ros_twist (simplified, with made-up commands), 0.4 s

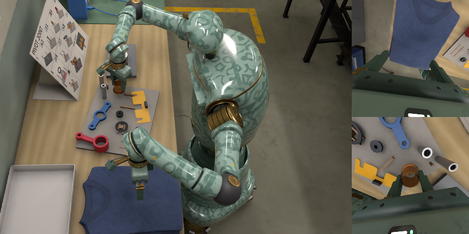R 471 -148 883, 1 0 -100, 71 -70 0, 42. L 438 415 1024, 0 0 -100, 0 -100 0, 110. Base. Camera 500 1082 2164, -15 -62 -77, -99 15 7

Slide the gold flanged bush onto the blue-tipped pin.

right_twist: {linear: {x: -0.019, y: -0.182, z: 0.150}, angular: {x: 0.00, y: 0.00, z: 0.00}}
right_gripper: {position: 0.032}
left_twist: {linear: {x: 0.000, y: 0.000, z: 0.000}, angular: {x: 0.00, y: 0.00, z: 0.00}}
left_gripper: {position: 0.110}
cmd_vel: {linear: {x: 0.000, y: 0.000}, angular: {z: 0.000}}
